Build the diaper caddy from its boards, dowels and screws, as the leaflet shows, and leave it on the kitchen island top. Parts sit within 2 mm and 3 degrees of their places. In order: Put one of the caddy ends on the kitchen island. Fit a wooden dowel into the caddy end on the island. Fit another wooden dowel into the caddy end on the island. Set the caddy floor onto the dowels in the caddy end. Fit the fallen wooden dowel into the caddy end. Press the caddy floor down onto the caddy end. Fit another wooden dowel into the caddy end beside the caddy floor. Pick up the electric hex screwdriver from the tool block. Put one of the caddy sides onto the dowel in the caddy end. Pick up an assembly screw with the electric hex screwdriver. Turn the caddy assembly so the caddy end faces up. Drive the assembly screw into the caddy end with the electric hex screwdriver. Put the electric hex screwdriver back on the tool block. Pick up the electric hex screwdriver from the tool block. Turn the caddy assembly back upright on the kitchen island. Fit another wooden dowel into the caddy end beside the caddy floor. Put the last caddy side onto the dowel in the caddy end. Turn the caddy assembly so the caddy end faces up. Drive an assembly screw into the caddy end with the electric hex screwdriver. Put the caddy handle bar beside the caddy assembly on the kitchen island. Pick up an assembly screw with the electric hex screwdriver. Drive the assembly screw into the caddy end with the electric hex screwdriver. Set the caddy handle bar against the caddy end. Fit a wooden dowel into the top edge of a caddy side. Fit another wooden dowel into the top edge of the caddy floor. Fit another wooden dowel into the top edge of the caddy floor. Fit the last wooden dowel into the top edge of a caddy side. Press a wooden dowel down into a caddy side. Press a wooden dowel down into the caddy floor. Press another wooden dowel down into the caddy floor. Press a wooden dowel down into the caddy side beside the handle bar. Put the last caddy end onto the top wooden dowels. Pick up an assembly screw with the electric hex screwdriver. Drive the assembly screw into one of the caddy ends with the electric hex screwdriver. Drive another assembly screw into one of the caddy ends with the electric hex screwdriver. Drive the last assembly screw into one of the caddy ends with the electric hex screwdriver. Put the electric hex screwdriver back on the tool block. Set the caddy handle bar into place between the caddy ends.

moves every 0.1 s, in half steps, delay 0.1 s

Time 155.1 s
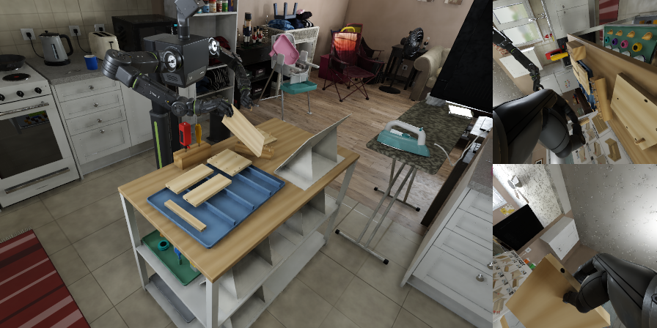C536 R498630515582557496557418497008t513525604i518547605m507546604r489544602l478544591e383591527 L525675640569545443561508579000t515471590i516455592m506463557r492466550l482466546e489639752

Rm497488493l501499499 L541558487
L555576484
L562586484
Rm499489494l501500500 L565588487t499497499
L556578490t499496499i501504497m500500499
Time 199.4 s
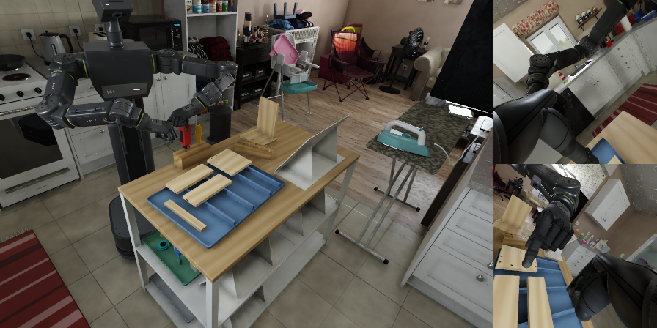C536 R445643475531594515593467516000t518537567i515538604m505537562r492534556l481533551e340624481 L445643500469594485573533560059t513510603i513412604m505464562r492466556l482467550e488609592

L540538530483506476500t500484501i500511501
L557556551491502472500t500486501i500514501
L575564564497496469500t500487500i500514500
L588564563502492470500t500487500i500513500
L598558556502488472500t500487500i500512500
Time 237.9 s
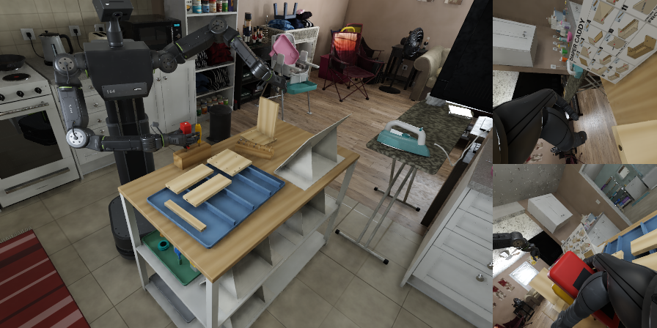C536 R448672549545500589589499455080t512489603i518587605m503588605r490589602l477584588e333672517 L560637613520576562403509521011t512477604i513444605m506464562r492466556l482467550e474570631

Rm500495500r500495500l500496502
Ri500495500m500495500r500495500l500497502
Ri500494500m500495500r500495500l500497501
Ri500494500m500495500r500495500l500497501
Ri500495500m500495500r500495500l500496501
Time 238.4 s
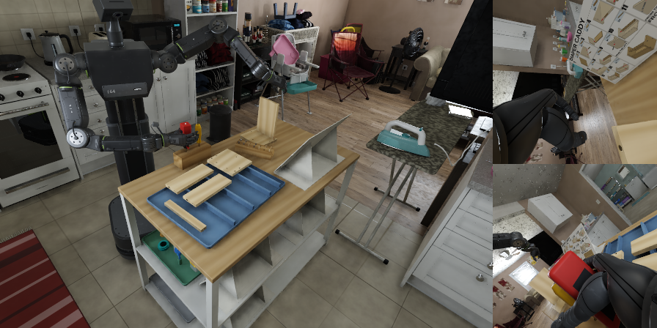C536 R448672549545500589589499455075t512490603i518575605m503580605r490580602l477578590e333672517 L560637613520576562403509521011t512477604i513444605m506464562r492466556l482467550e474570631

Ri500494500m500495500r500495500l500491501
Ri500494500m500495500r500495500
Ri500495500m500495500r500495500l500493500
Ri500495500m500495500r500495500l500494500
Ri500495500m500495500r500495500l500494500
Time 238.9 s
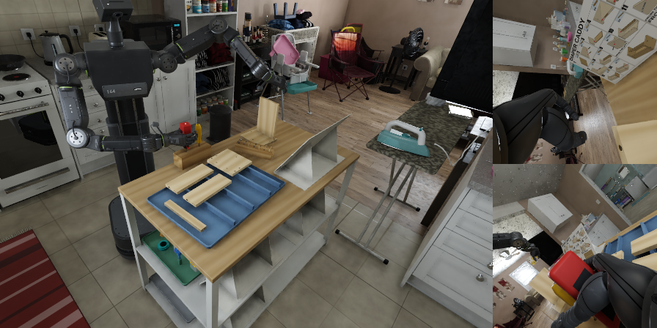C536 R448672549545500589589499455067t512490603i518567605m503572605r490573602l477567591e333672517 L560637613520576562403509521011t512477604i513444605m506464562r492466556l482467550e474570631

Ri500495500m500495500r500495500l500493500
Ri500495500m500495500r500495500l500494500
Ri500495500m500495500r500495500l500494500
Ri500495500m500495500r500495500l500501500
Ri500495500m500495500r500495500
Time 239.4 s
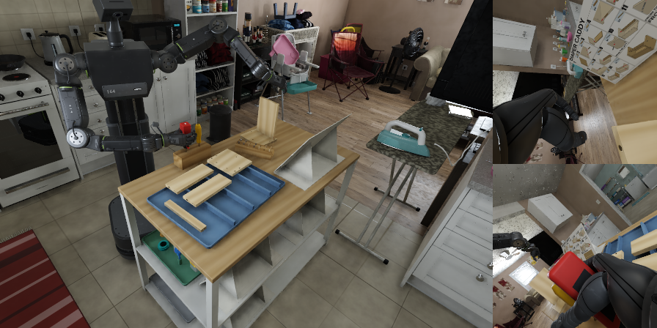C536 R448672549545500589589499455060t512489603i517559605m503565605r490565602l477560591e333672517 L560637613520576562403509521011t512477604i513444605m506464562r492466556l482467550e474570631

Ri500495500m500495500r500495500l500502500
Ri500495500m500495500r500495500
Ri500501500m500495500r500495500
Ri500501500m500495500r500495500
Rm500495500r500495500
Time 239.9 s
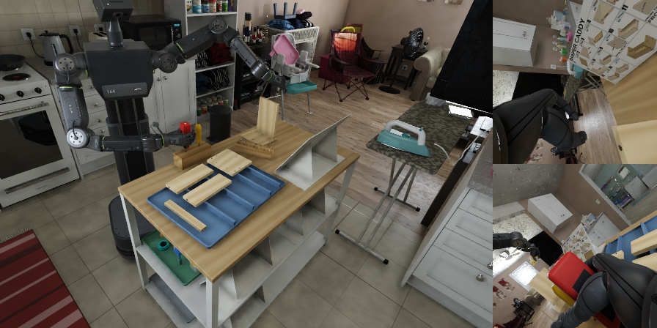C536 R448672549545500589589499455055t513489603i518557605m504558605r490558602l477562591e333672517 L560637613520576562403509521011t512477604i513444605m506464562r492466556l482467550e474570631

Rm500495500r500495500
Rm500495500r500495500
Rm500495500r500495500
Rm500495500r500495500
Rm500495500r500495500
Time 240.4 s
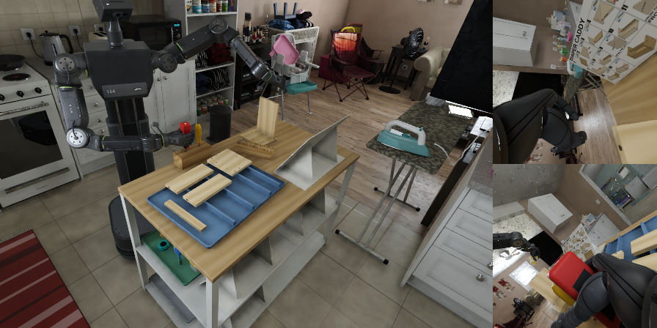C536 R448672549545500589589499455052t513489603i518557605m504550605r490551602l477562591e333672517 L560637613520576562403509521011t512477604i513444605m506464562r492466556l482467550e474570631

Rm500495500r500499500
Rm500495500
Rm500495500
Rt500518504i500494499m500498499r500498499l500499500
Rt501538502i500485495m500494496r500495498l500498500
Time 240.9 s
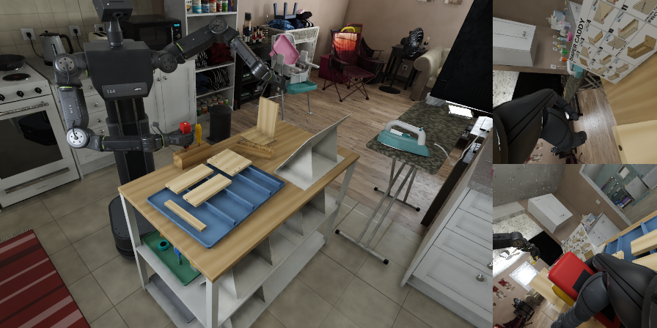C536 R448672549545500589589499455047t512491603i518556605m503545606r490550602l477562591e333672517 L560637613520576562403509521011t512477604i513444605m506464562r492466556l482467550e474570631

Rt503555494i499477490m501489492r500493497l500497500
Rt503551490i499476489m501486491r501492497l500496500
Ri500479491m500488493r501492497l501495500
Rt501532492i501481493m499490495
Rl501495500
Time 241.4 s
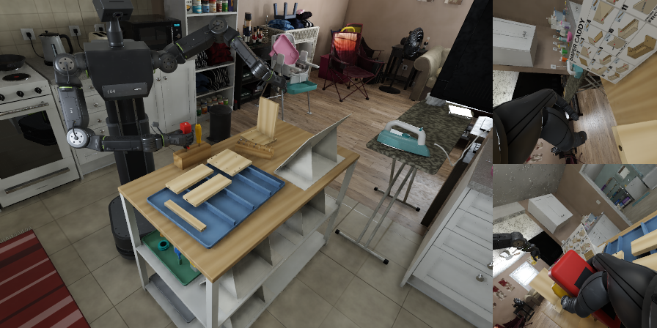C536 R448672549545500589589499455013t515521603i516551602m505543603r490548601l477560591e333672517 L560637613520576562403509521011t512477604i513444605m506464562r492466556l482467550e474570631

Rt500527494
hold
Rt499525495i501484495m499493497r500496500l500499500
Rt498516500i502482492m499489491r502484491l500487500
Rt502530492
Rt503536487i499482492l501488500
Rt503541485m500493495r502489494
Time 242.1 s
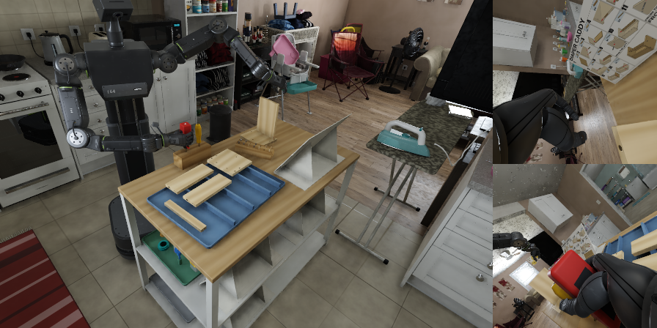C536 R448672549545500589589499455017t515514604i522549602m504540599r489545599l476559593e333672518 L560637613520576562403509521011t512477604i513444605m506464562r492466556l482467550e474570631

Rt502537487i496484492m500493495l502490499 L496496502
Rm501491493r503488494l504489498
Rt502530490m501491493l505489498
Rm501491493
R496502499
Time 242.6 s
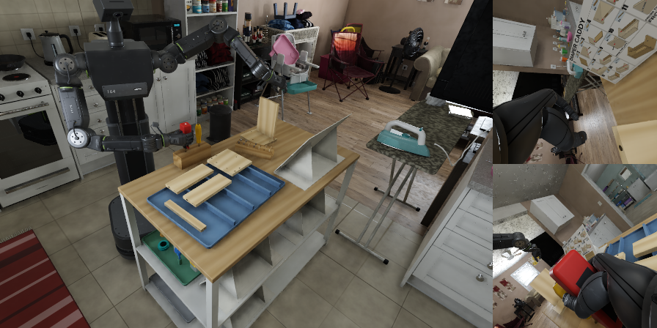C536 R449671550545500589589497455008t515523602i515549600m504539597r488544598l474557592e333673519 L560637613520576562403509521011t512477604i513444605m506464562r492466556l482467550e473570631

hold
hold
R496488499
R496472499
R496448499
R497430501
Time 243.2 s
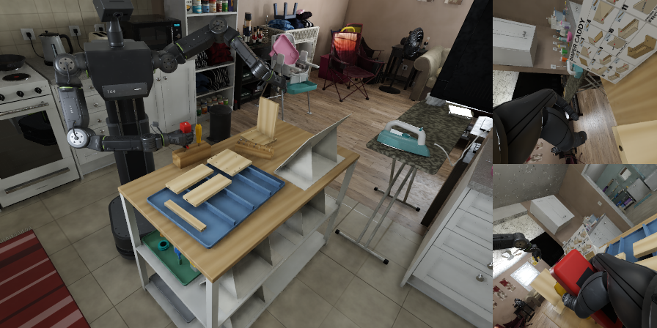C536 R448669550545499589589498455007t515523602i515549600m504539597r488543598l474555592e333671515 L560637613520576562403509521011t512477604i513444605m506464562r492466556l482467550e473570631

R497420501
R497418501
R496428499
R496442499
R497460498
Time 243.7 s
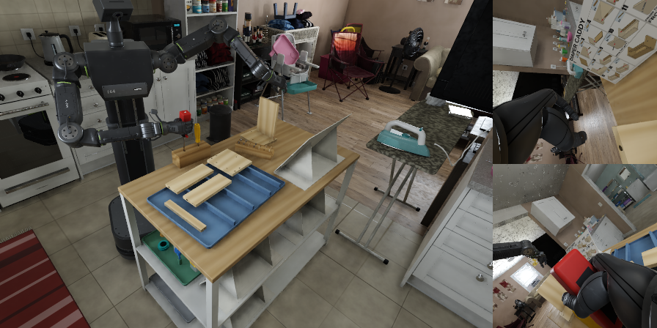C536 R448653550546499589589499454007t517524602i514549600m504538596r488542598l474554592e338651494 L560637613520576562403509521011t512477604i513444605m506464562r492466556l482467550e473570631

R497472501501498503500
R497482501
hold
hold
hold
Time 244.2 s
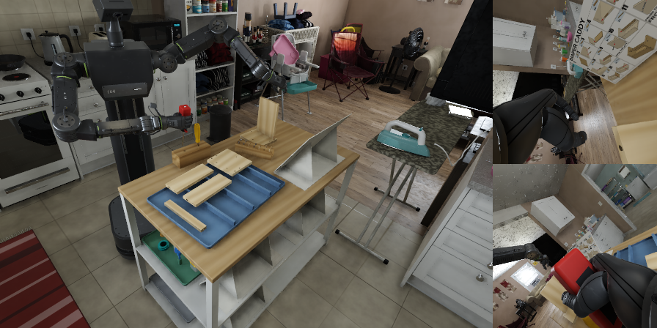C536 R448649549545499589589500455007t517524602i514549600m504538596r488542598l474554592e341644490 L560637613520576562403509521011t512477604i513444605m506464562r492466556l482467550e473570631

hold
Lt501504501i500495501m499500503r500500501
Lt500514502i500484502m499496519r500503509l500501503
Lt500525501i502475501m497477537r498490533l500500522
Lt500528499i504474499m497456539r496463545l497480539
Lt501521497i505482497m497455524r497442535l493451534
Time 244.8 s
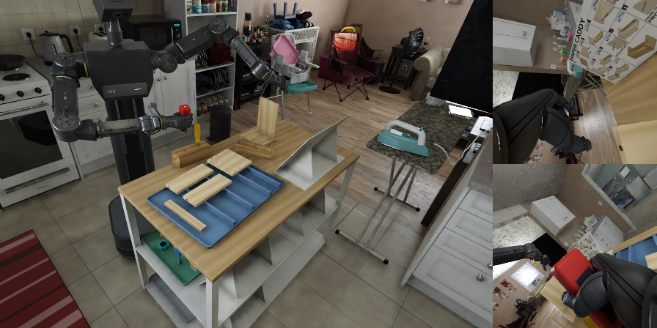C536 R448649549545499589589500455007t517524602i514549600m504538596r488542598l474554592e341644490 L560637613520576562403509521054t512499606i514420606m502446598r490460587l483468571e473570631

Lm501469509r499456516l493446516
Lm501483500r501475501
Lr501491499l500484495
Ll501495497
hold
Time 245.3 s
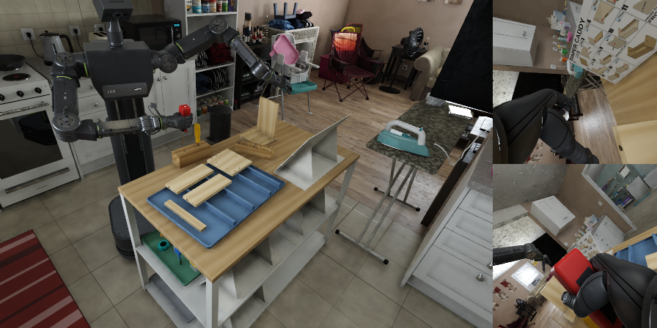C536 R448649549545499589589500455007t517524602i514549600m504538596r488542598l474554592e341644490 L560637613520576562403509521081t513510603i518411604m503411605r489411603l476413586e473570631

hold
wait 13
Le504520515
Le505536528
Le507550536
L496500499e506552533
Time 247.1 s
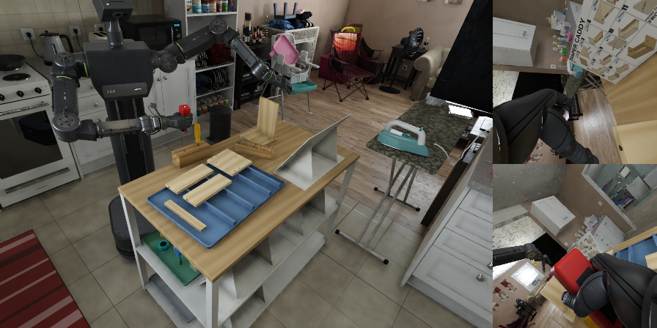C536 R448649549545499589589500455007t517524602i514549600m504538596r488542598l474554592e341644490 L560637613520576562403509521081t513510603i518411604m503411605r489410603l477412586e474574635

R495498494498502499500 L495514487497506505500e510548521
R490498483498504499500 L490532469495514511500e512538508
R483498469497506501500 L485556444489524519500
R478498458497508501500 L479572422486530524500
R471496453496508499500 L474576407482536526500
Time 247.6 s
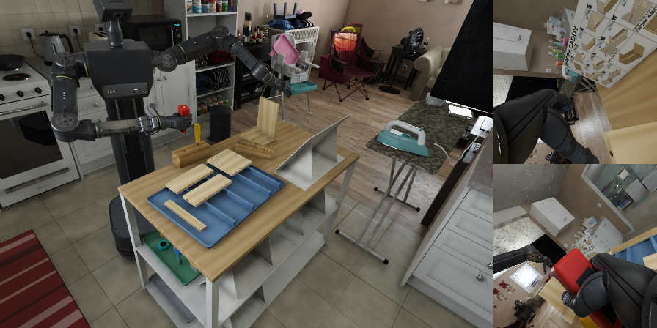C536 R447649546547500588588500453007t517524602i514549600m504538596r488542598l474554592e337643488 L559644607520580557405502530081t513510603i518411604m503411605r489410603l477412586e476583637

R467494456497506498500 L473574399479538527500
R462492459498504499500 L474568394477540523500
R460490463498504499500 L474562390474540521500
R456488465 L478554385471538517500
R455486466 L480548381465538515500
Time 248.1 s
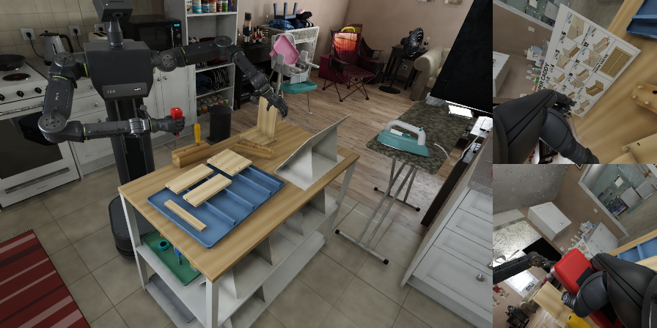C536 R440648536551501586586498449007t517524602i514549600m504538596r488542598l474554592e326645487 L554660584518590539417492556081t513510603i518411604m503411605r489410602l477412586e481596634

R454486468 L487542379460536512500
R453486473501500498500 L492536378455534508500
R452486474e446530521 L500532376453532504500
R451486476e448524520 L506528375451528500500
R452484474499500497500e450520519 L512526374449522496500
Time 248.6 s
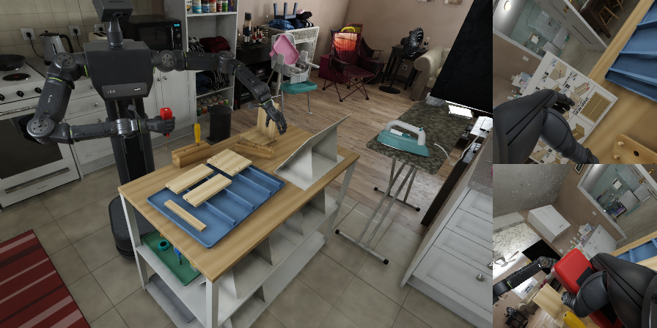C536 R431645530552501586586498448007t517524602i514549600m504538596r488542598l474554592e314651491 L552669557516598507434506575081t513510603i518411604m503411605r489410602l477412586e484614627

R452484474501500496500e451520522 L513526375446518494500
R451484473e452518523 L513524375448512491500e494604418
R449486475501500496500e454516521 L512524374449508489500
R451486476501500496500e455514523 L507522374453502487500
R452486474501500496500e458512522 L504520371455498484500
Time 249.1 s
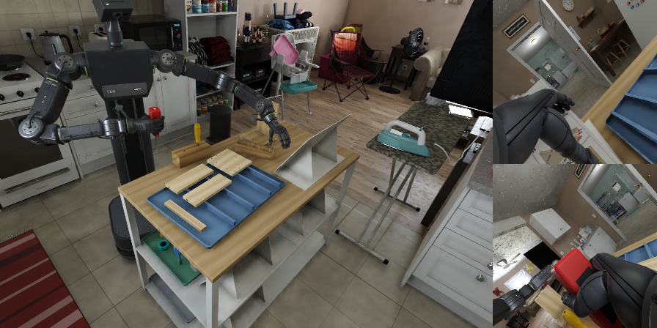C536 R421643524552500585585496448007t517524602i514549600m504538596r488542598l474554592e303654495 L555674528518593469444536575081t513510603i518411604m503411605r489410602l477412586e482635610

R452486474503498495500e460512523 L498516370460494480500
R451486476 L491514369463490479500
R453486477501498496500 L483510374470484480500
R454486478501498496500 L477506379476480481500
R460486480 L470500392484480481500e480496406
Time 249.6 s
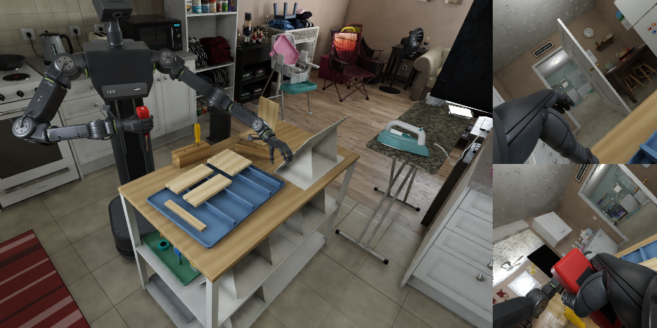C536 R411640518552497586585494448007t518524602i514549600m504538596r488542598l474554592e294655499 L555678500532579447447561559081t513510603i518411604m503411605r489410602l477412586e475646585

R467488484 L470498413489482485500e493474429
R474490489499500497500 L474498436495482487500e497472444
R477492491 L478498448497482491500
R475492490499498497500 L469498442500482490500
R467490484 L449496423502476490500
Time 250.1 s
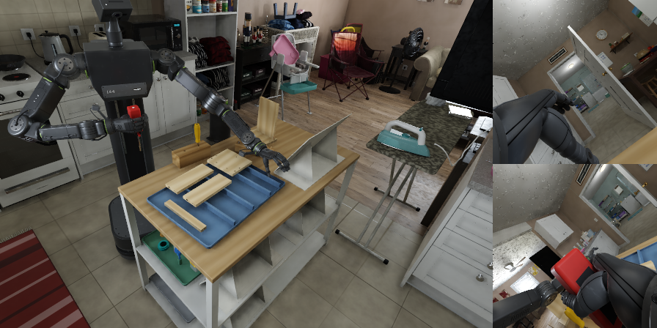C536 R405638515551496586585493449007t517524602i514549600m504538596r488542598l474554592e289655502 L550678482546571447446570547081t513510603i518411604m503411605r490410602l477412586e472642572

R457488478499498497500 L426498407508470488500
R451486476499498497500 L402502406516466491500
R449484475 L387508417523466499500
R450484477498496499500 L377514435527470507500
R452484479 L372520450529476515500
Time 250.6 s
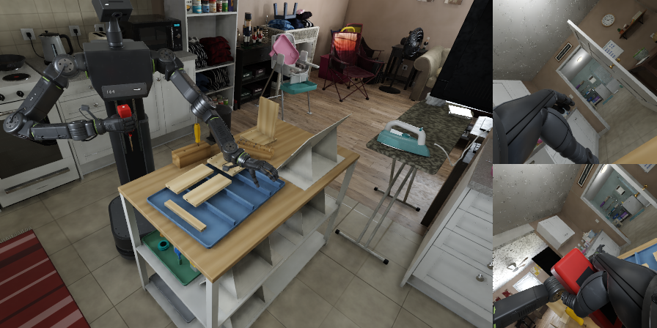C536 R396636509550495586586492450007t518524602i514549600m504538596r488542598l474554592e282653504 L533679464560572465441569541081t513510603i518411604m503411605r490410602l477412586e459643553

R453484480 L370522466528482519500
R453484480499498502500e468476504 L370524481526488525500
R452482481499496502500e467472502 L371524496523494533500
R451484483 L377524517520498541500
R451484486499496504500 L388522546516500547500
